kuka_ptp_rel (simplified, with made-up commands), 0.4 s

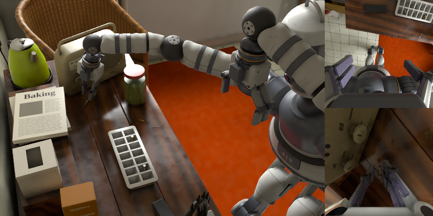R joints 134 58 62 35 -81 -80 -61, 480 -637 47, 13 -18 -97, -57 79 -22, 22. L joints 170 -1 94 68 -38 -109 81, 276 -55 329, 0 0 -100, 0 -100 0, 120. Torso joints 358. Camera 798 413 930, -39 -63 -67, -85 52 1

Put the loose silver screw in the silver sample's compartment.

R: PTP_REL {A1 -0.22, A2 0.09, A3 0.11, A4 -0.02, A5 0.21, A6 0.10, A7 -0.11}
